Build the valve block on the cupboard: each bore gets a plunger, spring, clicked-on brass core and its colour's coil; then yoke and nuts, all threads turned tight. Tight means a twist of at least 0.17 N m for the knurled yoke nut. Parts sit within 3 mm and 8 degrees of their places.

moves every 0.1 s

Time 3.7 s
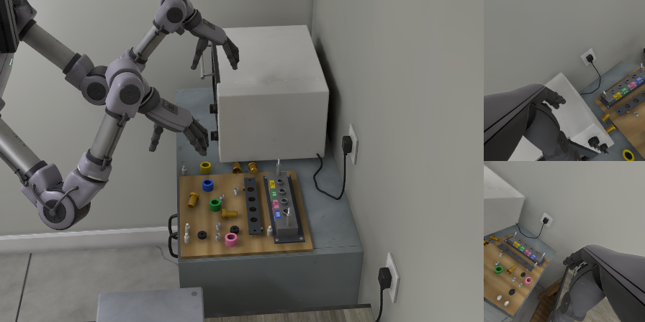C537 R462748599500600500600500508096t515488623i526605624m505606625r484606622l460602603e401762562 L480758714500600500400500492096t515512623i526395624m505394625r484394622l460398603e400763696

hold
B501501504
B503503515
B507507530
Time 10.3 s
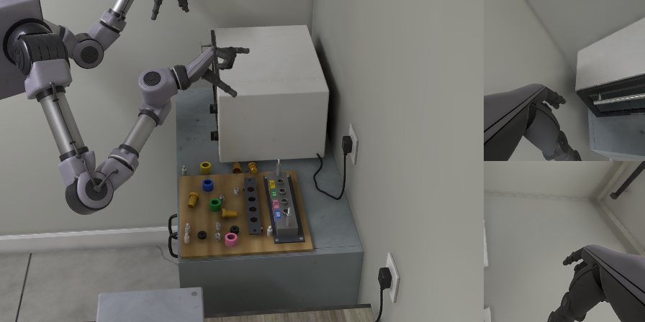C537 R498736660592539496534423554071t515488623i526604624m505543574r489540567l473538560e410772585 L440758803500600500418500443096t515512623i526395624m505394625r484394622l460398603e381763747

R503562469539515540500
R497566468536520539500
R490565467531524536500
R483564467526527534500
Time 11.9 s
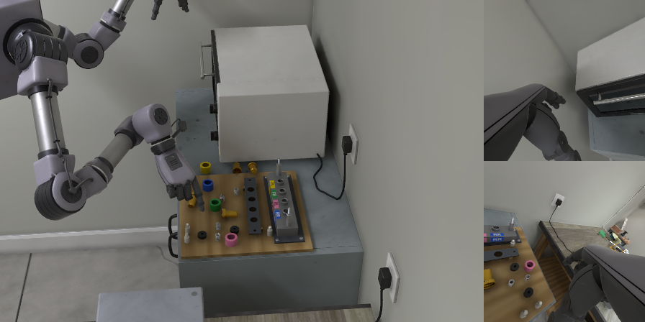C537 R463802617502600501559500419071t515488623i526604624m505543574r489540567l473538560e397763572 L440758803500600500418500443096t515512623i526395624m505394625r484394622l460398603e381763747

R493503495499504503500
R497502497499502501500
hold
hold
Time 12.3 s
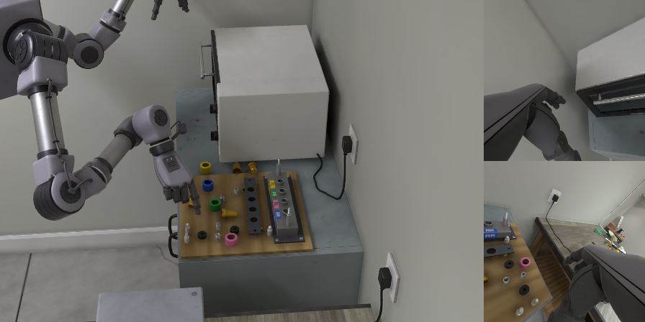C537 R461802615500600500557500418071t515488623i526604624m505543574r489540567l473538560e396764572 L440758803500600500418500443096t515512623i526395624m505394625r484394622l460398603e381763747

hold
R500499500t500501500i500497501
Rt500504501i499492501
R500501500t500507501i499489501
R500503500t500509501i499488500
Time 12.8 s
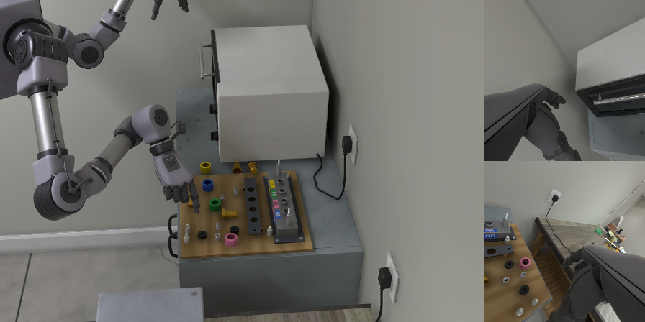C537 R461802615500600500557500418063t515492624i525596626m505543574r489540567l473538560e396764572 L440758803500600500418500443096t515512623i526395624m505394625r484394622l460398603e381763747

R500505501t500510501i499489500
R500507501t500511500i499489500
R500508500t500511500i499489500
R500508500t500511500i499489500
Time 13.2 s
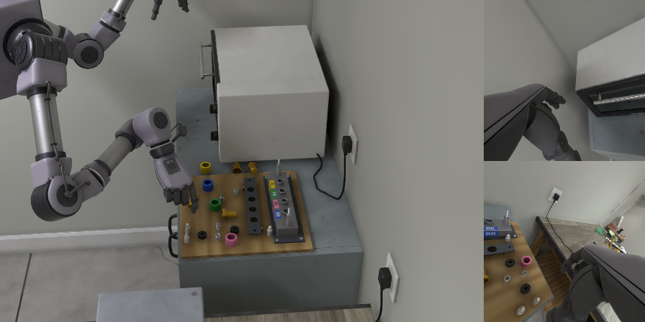C537 R461805616500600500557500418043t515505624i524582626m505543574r489540567l473538560e393768575 L440758803500600500418500443096t515512623i526395624m505394625r484394622l460398603e381763747

R500508500t500511500i499489500
R500509500t500510500i499489500
R500510499t500509500i499489500
R500511500t500508500i500495500
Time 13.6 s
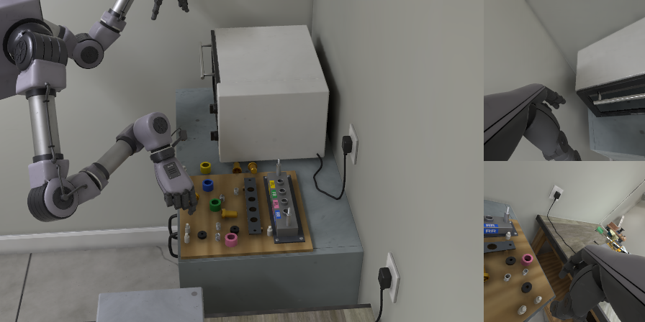C537 R461808616500600500557500418026t515516625i523570626m505543574r489540567l473538560e390771578 L440758803500600500418500443096t515512623i526395624m505394625r484394622l460398603e381763747

R500512501t500509500i500496500
R500512500t500503500
R500513499t500503499i499493498m500500499r500500499l500500499
R500513500t500501500i500499500m500501500l500499500
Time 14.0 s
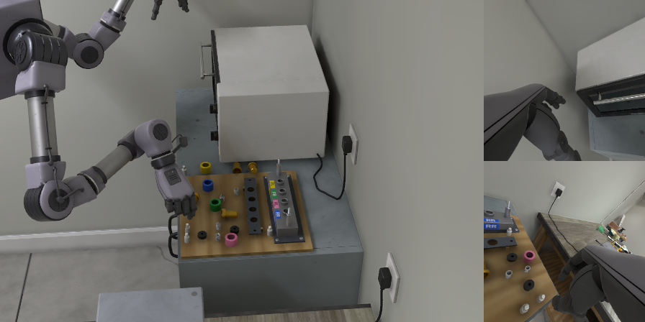C537 R461813616500600500557500418016t515523625i522565626m505543574r489540567l473538560e386775581 L440758803500600500418500443096t515512623i526395624m505394625r484394622l460398603e381763747

R500513501t500504500m500501500
R500513501t500504500i500498500m500500499l500500499
R500512500t500511498i499490497m500500497r500500498l500500498
R500511500t499502500i500501500m500499500r500500501l500501500
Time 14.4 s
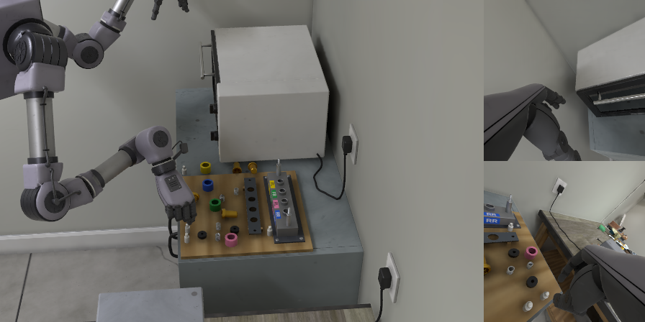C537 R461819616500600500557500418008t515529624i522560625m505544573r489540565l473537559e383778585 L440758803500600500418500443096t515512623i526395624m505394625r484394622l460398603e381763747

R500510500500500501500t500499500r500500501l500500501
R500510500m500500502
R500509500
R499508500
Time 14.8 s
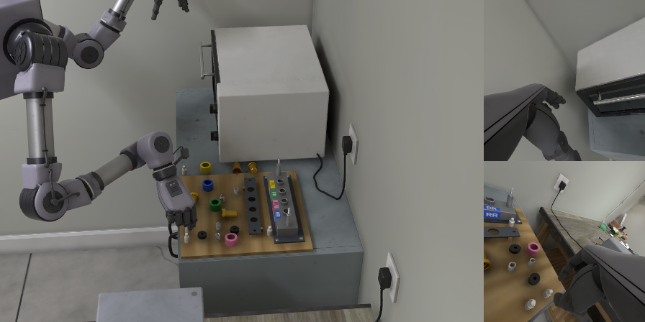C537 R461823616499600500557500418010t515528624i522564625m505543574r489540566l473537559e381779587 L440758803500600500418500443096t515512623i526395624m505394625r484394622l460398603e381763747

R500507500
R500507499
R500506500
R500505500
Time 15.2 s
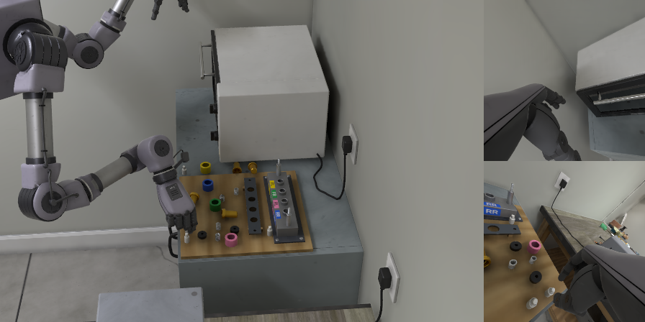C537 R461825616499600500557500418011t515528624i522564625m505544574r489540566l473537559e380780588 L440758803500600500418500443096t515512623i526395624m505394625r484394622l460398603e381763747

R500505500
R500504500
hold
hold
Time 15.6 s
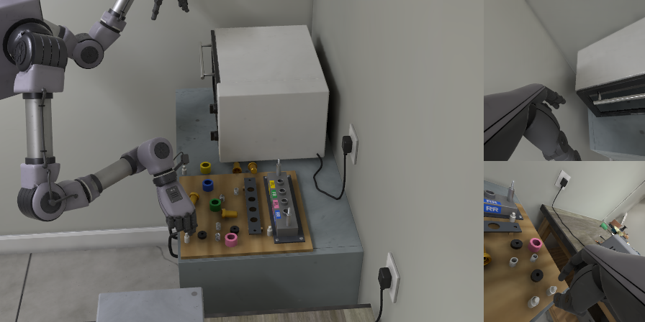C537 R461827616499600500557500418011t515528624i522564625m505544574r489540566l473537559e379781589 L440758803500600500418500443096t515512623i526395624m505394625r484394622l460398603e381763747

hold
R500505499500501499500
R500510499
R500513500
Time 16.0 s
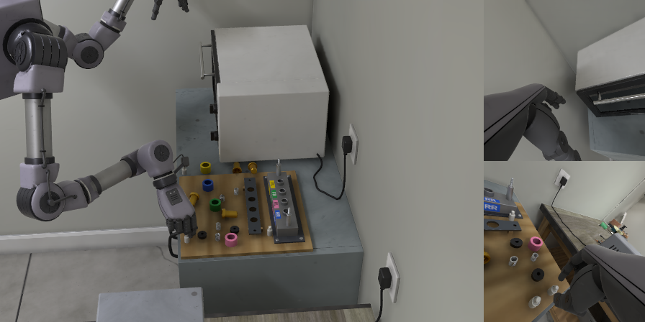C537 R461830615500600500556500417011t515528624i522564625m505544574r489540566l473537559e379781590 L440758803500600500418500443096t515512623i526395624m505394625r484394622l460398603e381763747

R501513500t500501500i500499500
R501512500t500504500i500496500
R500508500
R500504500t500504500i500496500
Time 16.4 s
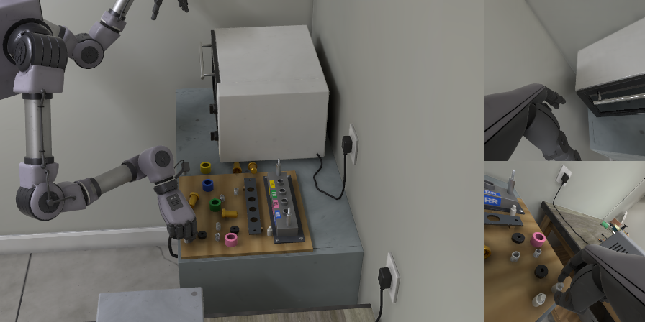C537 R461833615500600500556500417006t515531624i522561625m505544574r489540566l473537559e377783592 L440758803500600500418500443096t515512623i526395624m505394625r484394622l460398603e381763747

Rt500503500i500495500
R500500500t500503500
Rt500503500i500495500
Rt500503499i500497498r500500499
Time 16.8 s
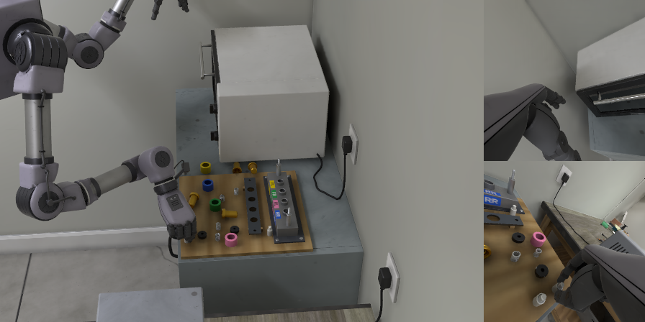C537 R461834616500600500556500417003t515533624i521558626m505544574r489540566l473537559e377783593 L440758803500600500418500443096t515512623i526395624m505394625r484394622l460398603e381763747

Rt501507498i500493497m500500497r500500497l500500498
R500499500t501508498i499493497
R503492501t501508498i499492498m500500497r500500497l500500497
R508485503m500500497r500500497
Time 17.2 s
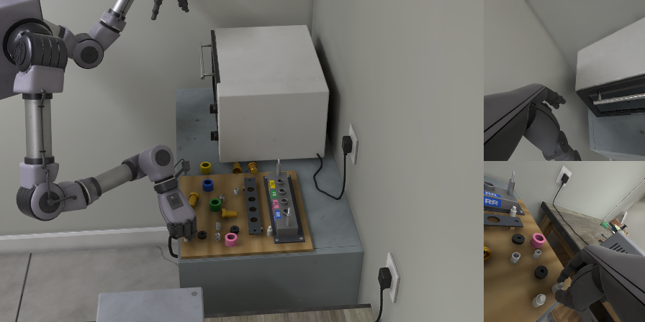C537 R462832616500600500556500417001t514534624i521557626m505544571r489540563l473537557e378783592 L440758803500600500418500443096t515512623i526395624m505394625r484394622l460398603e381763747

R522483509i499492497m500500497l500500498
R535486516m500500497r500500497l500500498
R547489521
R551491523t502508498m500500497r500501497l500500498
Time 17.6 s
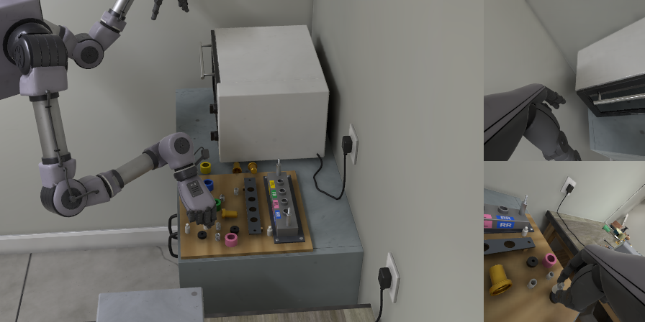C537 R477827622500600500556500417001t514534624i521557625m505544568r489540559l473537555e390786600 L440758803500600500418500443096t515512623i526395624m505394625r484394622l460398603e381763747

R552491523
R554491524m500500497r500501498l500501498
R554491524
R553492523500499499500m500501498r500501498l500501498
